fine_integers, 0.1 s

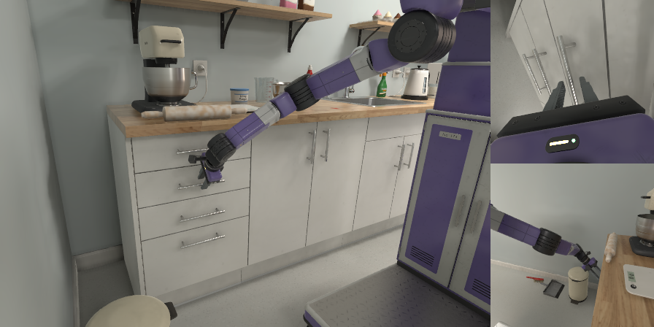R 680 -567 669, -1 -70 -71, 0 -71 70, 35. Camera 1090 494 1107, -47 -83 -30, -87 49 2
68043,-56747,66865,23595,-18,-88,3504

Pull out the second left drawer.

68043,-58181,65351,23587,-6,-37,3504
